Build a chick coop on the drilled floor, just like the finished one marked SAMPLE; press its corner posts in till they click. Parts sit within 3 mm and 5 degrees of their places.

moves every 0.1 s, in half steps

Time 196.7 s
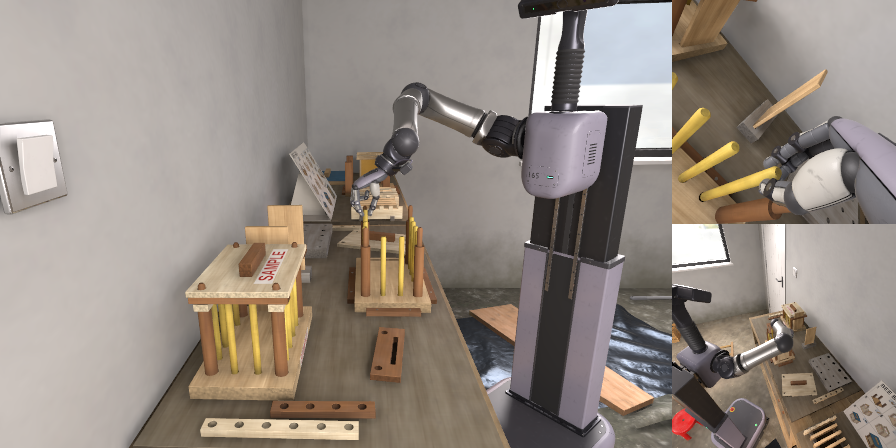C516 R517570521498600500400498505006t512528604i521547606m505545605r492534553e560501589

R502502501
R502506501
R503510500
R503514500
R501518498
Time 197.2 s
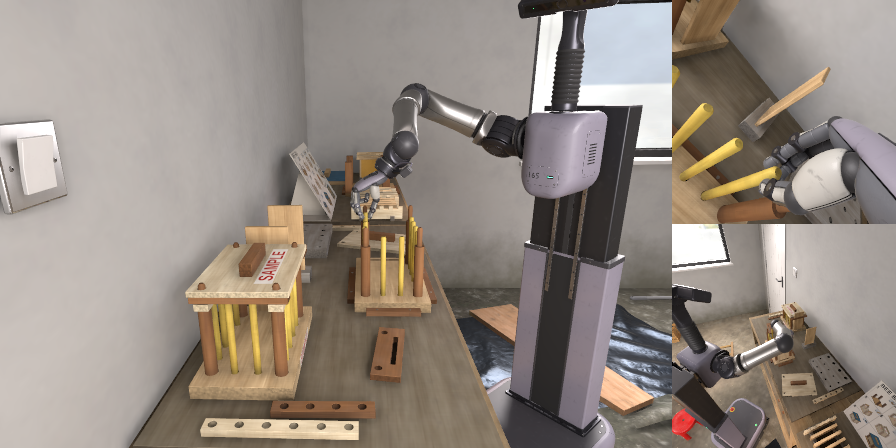C516 R517572521498600499400498505006t512528604i521547606m505545605r492534553e559501589

R501518498
R503518500
hold
hold
R501500498500500503500
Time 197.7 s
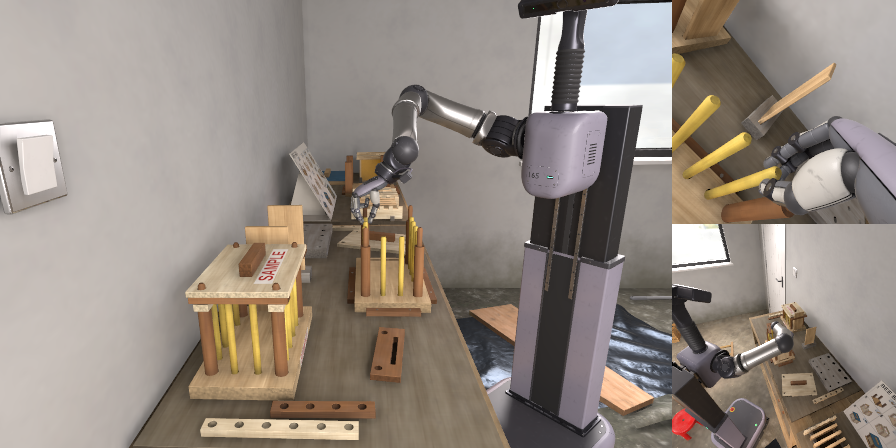C516 R517575521498600500400498505006t512528604i521547606m505545605r492534553e559502589

hold
hold
hold
R503498500t501502500i499498500
Rt500499500i500500501
Rt500498500i500501500m500502500
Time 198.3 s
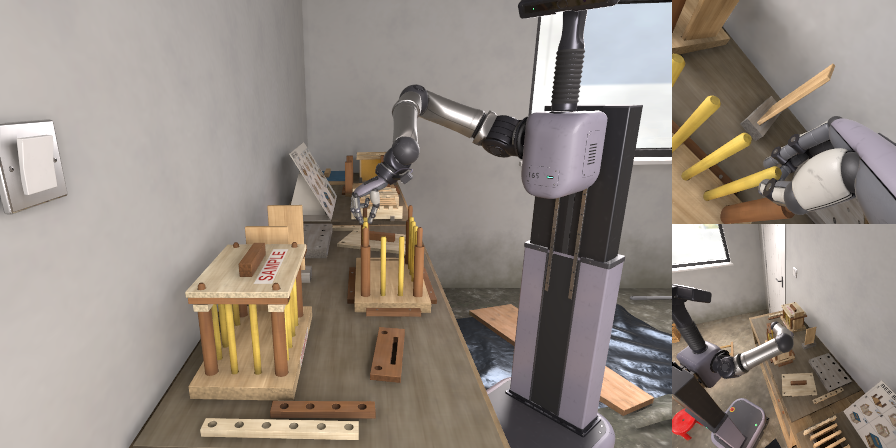C516 R517575521497600500400497505007t512527605i521548607m505545605r492534553e559502588

Rt500497500i500503499m500503500
Rt500496500i500505499m500505500
Rm500504500
Rt500499500i500505500m500505500r500500501
Rt501501500m500504500r500500502
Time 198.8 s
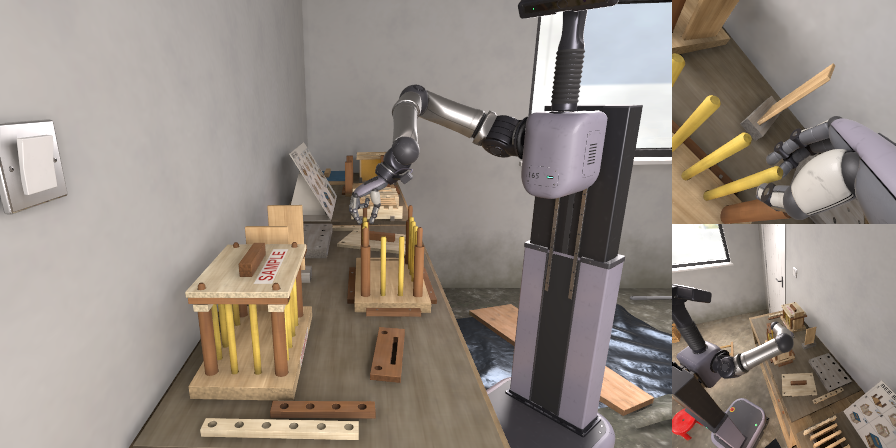C516 R517575521497600500400497505016t512523605i521552606m505551605r492534553e559502588

hold
Ri499500500
Rt500501500r500500501
hold
hold
